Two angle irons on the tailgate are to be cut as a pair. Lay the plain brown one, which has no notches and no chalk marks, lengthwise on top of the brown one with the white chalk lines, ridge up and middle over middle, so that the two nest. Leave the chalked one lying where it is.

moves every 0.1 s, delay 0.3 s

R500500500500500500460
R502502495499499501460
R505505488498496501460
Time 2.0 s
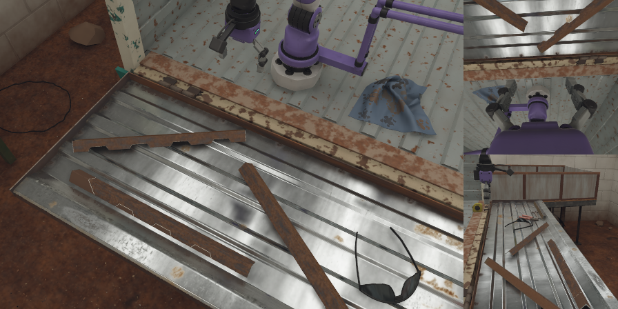C555 R504658415500600500413500549082

R509511478497492503500
R513517468496488505500
R517520462495486506460
R519522460495485507476
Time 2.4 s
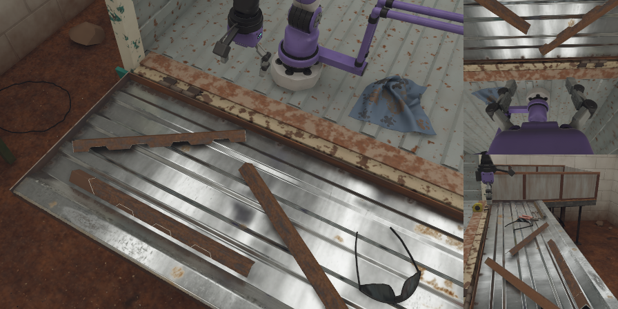C555 R505659411499600498411500545082

R520524460496485508500
R521525460496485509500
R521525462496485510500
R520525465497486510500
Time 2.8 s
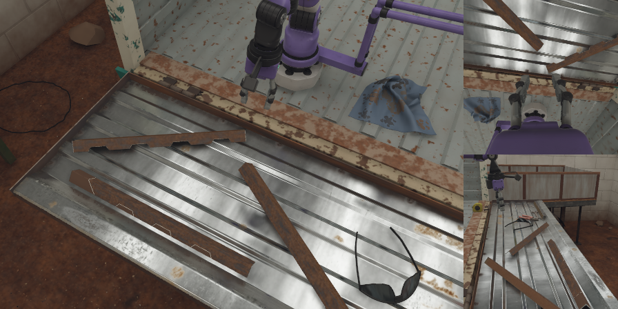C555 R512667397491599492404494528042

R520525467498486511500
R520525469498486512500
R520525471498487512500
R520525472498487512500
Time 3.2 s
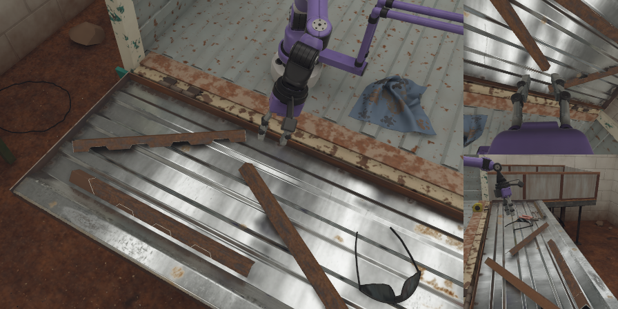C555 R522680378478596484403478505037

R520525473497487512500
R520525474497488513500
R520524475497488513500
R519524477497488514500
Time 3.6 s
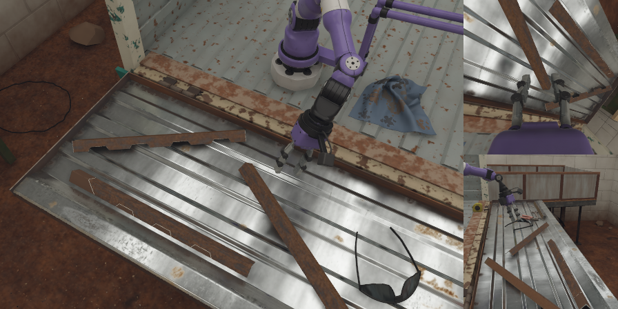C555 R531691366464590477409460486037

R519524478497489514500
R519524479497489513500
R516520482497491511500
R512514487497494508500
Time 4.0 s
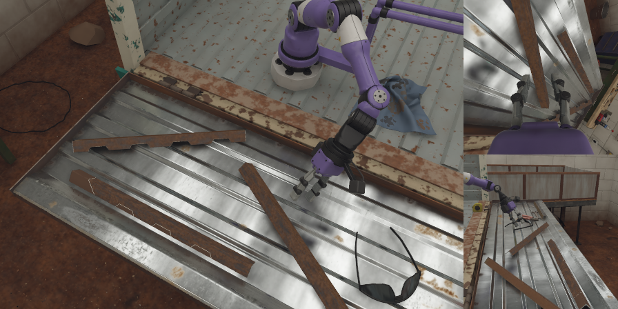C555 R539702355451580466423442473037

R507508493498496505500
R503504497
R501501499499499500500
hold
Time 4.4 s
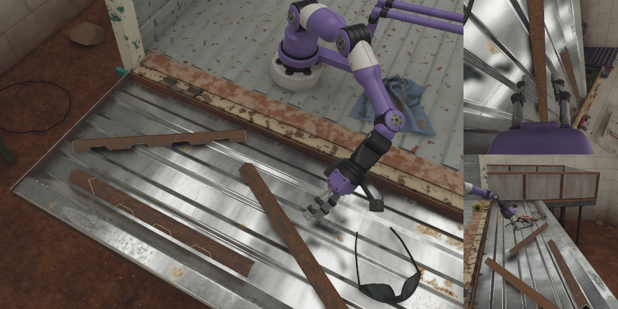C555 R545710349444571458436430468037

hold
hold
R496505496
R491511493
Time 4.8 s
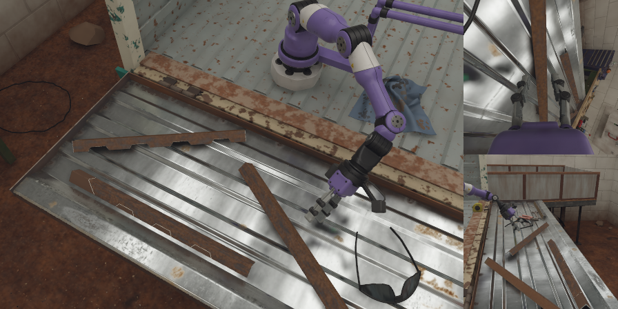C555 R546710348444570456437429467037

R487516490
R485519488
R487516490
R492511493
R495507495
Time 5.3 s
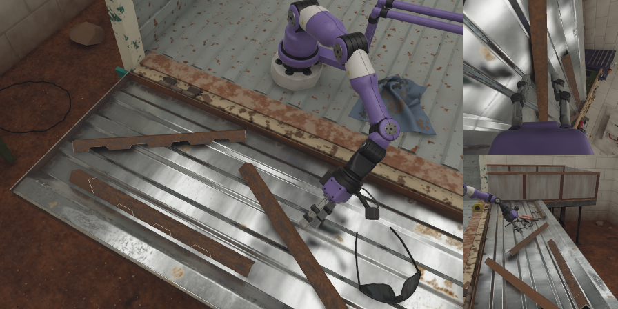C555 R542715345444570456437430467037

R496505496
hold
hold
hold
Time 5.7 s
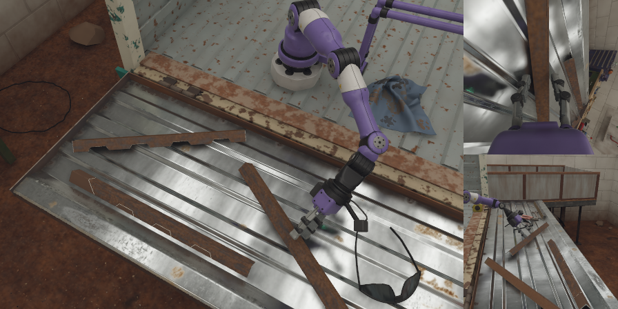C555 R538720342444570456437430467037

R500501500500500501481
hold
R500501500500500500500
hold
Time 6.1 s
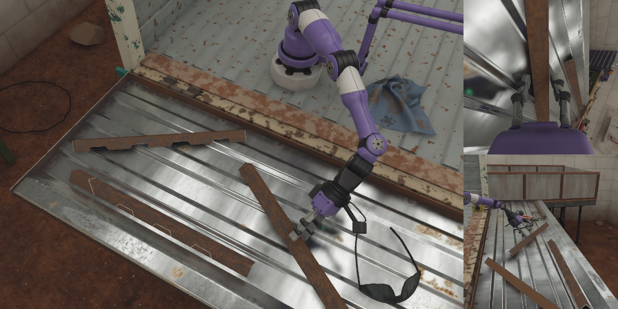C555 R537721342444570456437430467037

hold
hold
hold
hold
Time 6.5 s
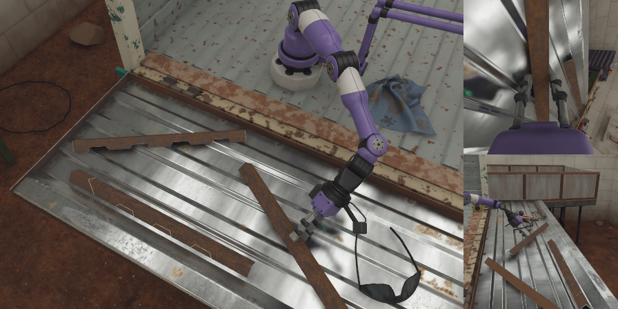C555 R537721342443570456437429468030

R500495500
R498488501
R492475501500499500500
R484467502499498500500
R469471506499496500500
R456481509500493500500
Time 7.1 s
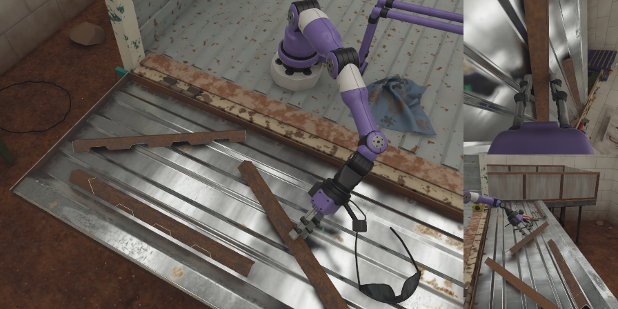C555 R536718342444571457437430466030

R450490511500492500500
R448495511500492501500
R448497511501490501500
R449498511501489500500
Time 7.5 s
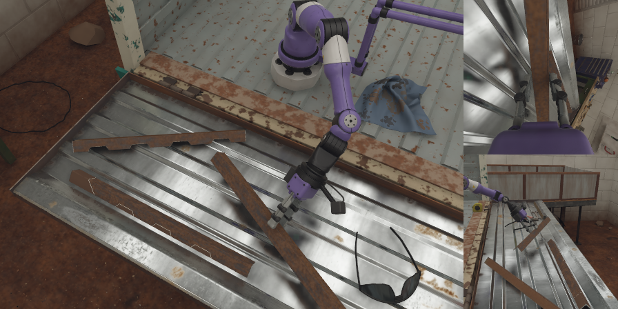C555 R524708344449571452439430461030

R448498511500489500500
R448499511500489500500
R448500510500489500500
R448501510500490500500
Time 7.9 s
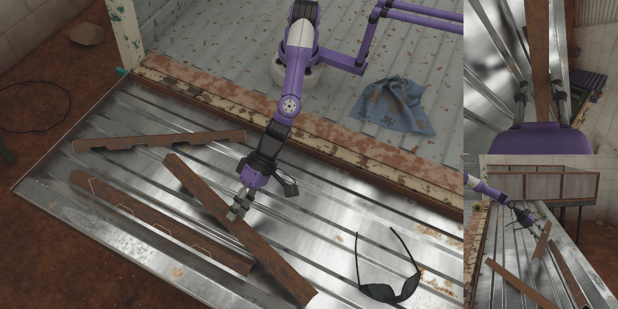C555 R501707349459572444447431450030

R448503510501491500500
R449505510500492500500
R455508509500494500500
R462509508500496501500
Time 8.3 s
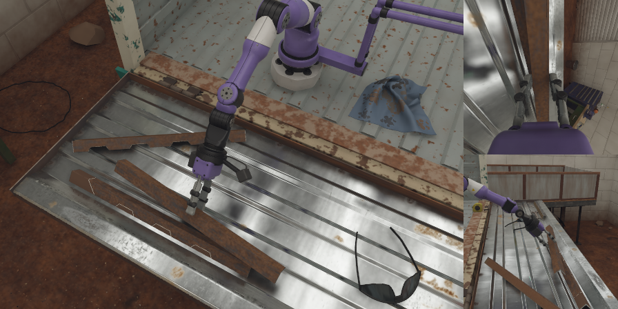C555 R475709354473573438457433439030

R474507505
R485505502499500501500
R494502499
R497500500
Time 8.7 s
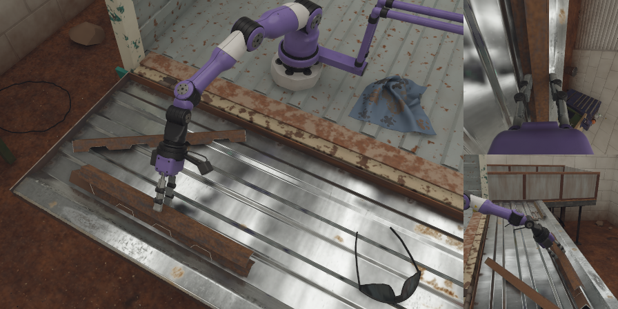C555 R457713359479574436463434435030

hold
hold
hold
hold
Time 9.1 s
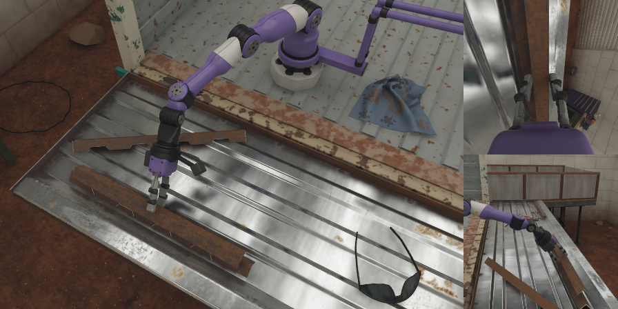C555 R454714359479574436464433435030

hold
R499498499
hold
R500499499499500500500
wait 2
R499501501
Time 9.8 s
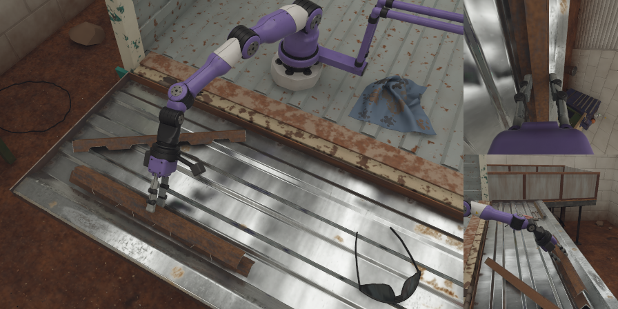C555 R454714359479574436464433435030

R500505501
R500510500
R500512500499499500500
R500509500
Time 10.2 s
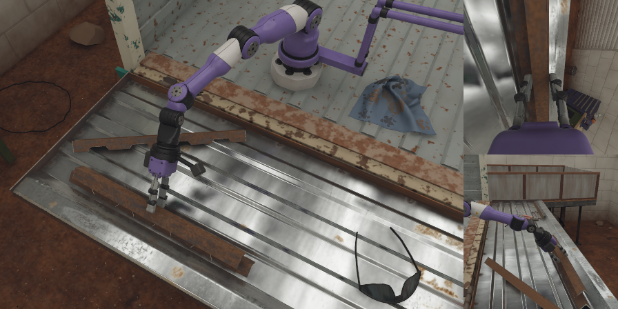C555 R454714359479574436464433435030

R499505500
R499503500
R500502500
R500500500
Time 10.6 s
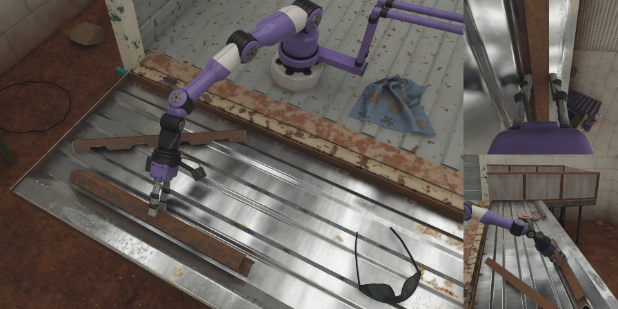C555 R454720359480573435464433435030

hold
hold
R500501499500500500510
R500501499500500500504
hold
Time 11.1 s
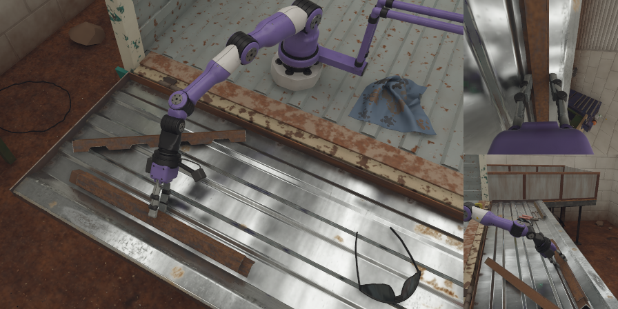C555 R454721359479573435464433435030

hold
R500502501
hold
hold
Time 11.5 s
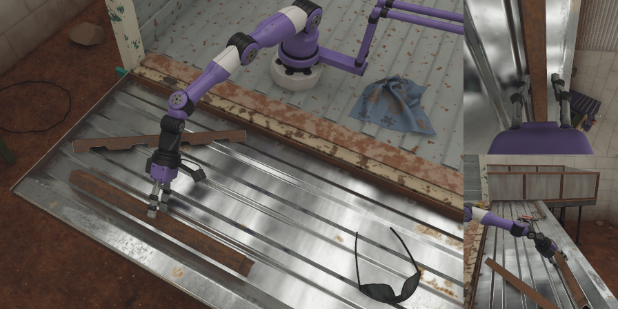C555 R454721358479573435464433435040

hold
R500500500
R501498502
R502494504500500500500
R503489507
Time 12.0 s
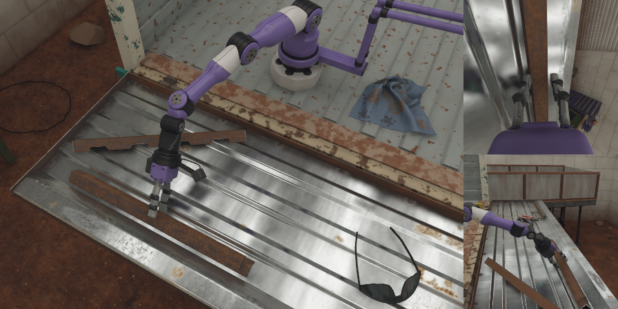C555 R454721359480574435464433435034

R506481511500500500526
R508470515
R509461516
R509457516501500499500
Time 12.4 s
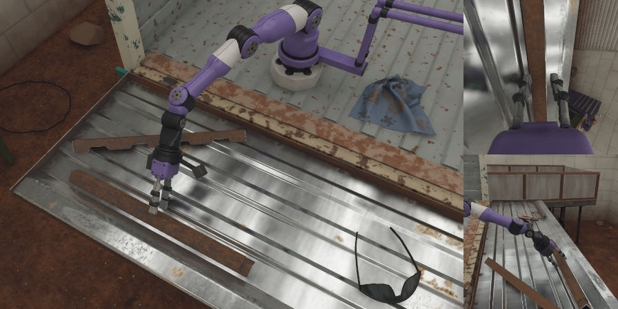C555 R455718360479573435464433435034

R508463513
R505475508
R503486504
hold
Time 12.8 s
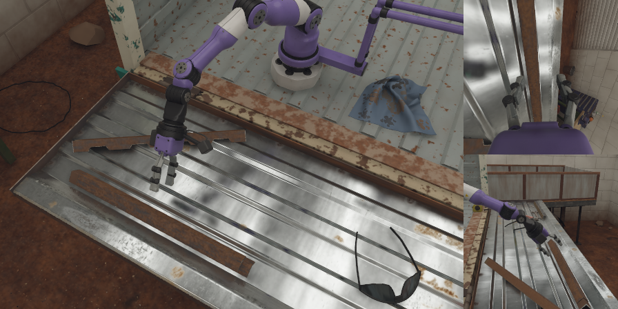C555 R458702367479573435464433436060

hold
hold
hold
hold
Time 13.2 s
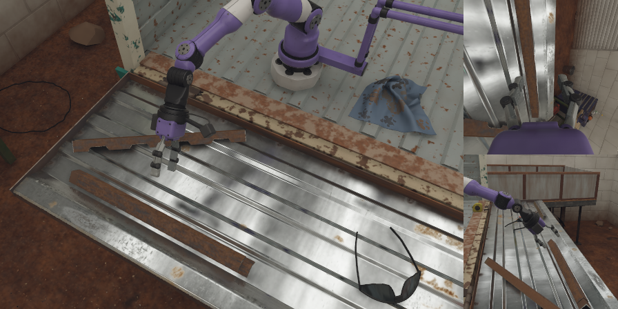C555 R460695370479574435463433435060

hold
hold
hold
hold
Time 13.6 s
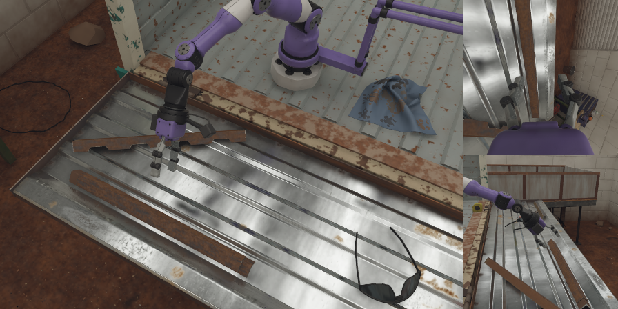C555 R460695370480574435463433435060

hold
hold
hold
hold
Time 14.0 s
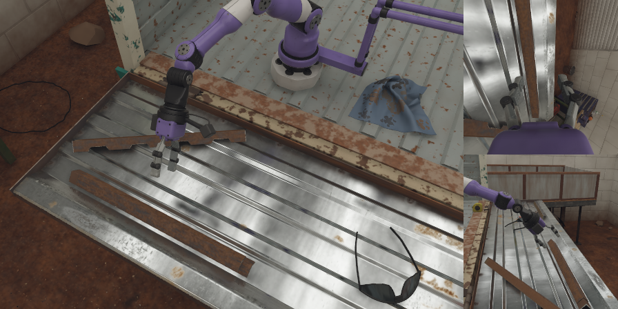C555 R460695370480574435463433435060

done
